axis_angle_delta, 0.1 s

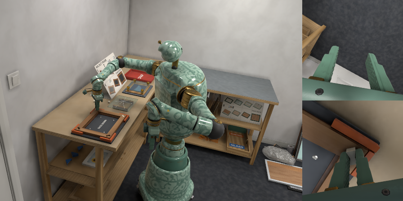R 512 -277 48, -1 -1 -100, 15 -99 1, 12. L 370 410 209, 1 0 -100, 25 97 0, 46. Base. Camera 800 1341 978, -36 -81 -46, -93 35 9

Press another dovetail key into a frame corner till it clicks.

right position: 0.0 0.1 -0.7; rotation: 0.61 0.73 0.29 0.3; gripper: 0.0
left position: 0.1 0.0 0.0; rotation: 0.24 0.97 -0.08 0.1
base: 0.0 0.0 0.0
